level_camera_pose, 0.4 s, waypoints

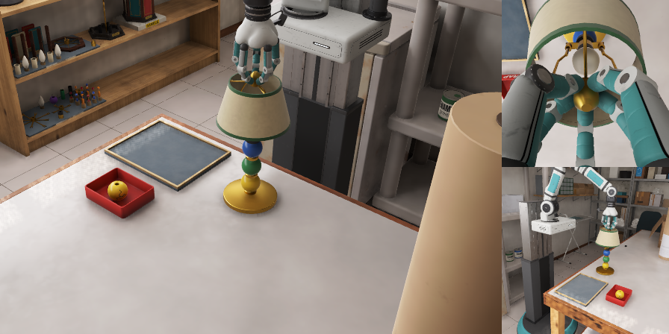R 35 637 1311, 1 100 -2, -5 -2 -100, 19, tips 0 -16 145, 16 -5 145, 11 15 145, -11 15 145, -16 -5 145. Base. Camera 1005, 2 57 82, 100 -4 0
R509659578501600498495498400019t500500500i500500500m500500500r500500500l500500500 B500500500

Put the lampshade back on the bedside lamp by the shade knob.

R509664578501600498495498400022t500528478i462512466m474468464r525468466l537512467
